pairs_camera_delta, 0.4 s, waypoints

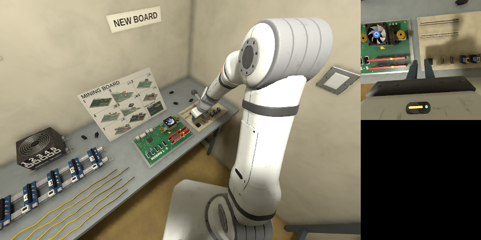R 88 -12 784, -20 42 89, 77 -49 41, 17. Base. Head 11 51. Camera 694, 0 -63 -78

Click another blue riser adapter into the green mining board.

position x=+118 y=-51 z=+75 rotation rx=+0.4 ry=+0.3 rz=+0.3 | base forward=+0 left=+0 turn_left=+0.0
